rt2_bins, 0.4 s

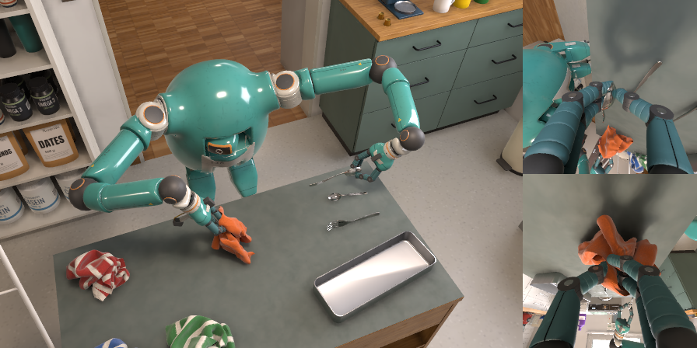R 480 -121 972, 5 47 -88, -100 0 -5, 0, tips 0 -6 146, 12 4 147, -12 2 145. L 390 372 939, -35 -47 -81, 90 9 -44, 0, tips 0 15 144, 12 0 145, -12 -2 147. Base. Camera 1253 -253 2101, -62 21 -76, 33 95 -1

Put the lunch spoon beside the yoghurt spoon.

0 128 128 128 128 128 128 255 128 128 128 128 128 128 128 128 128 113 145 109 128 146 127 255 128 128 128 128 128 128 128 128 128 128 128 128
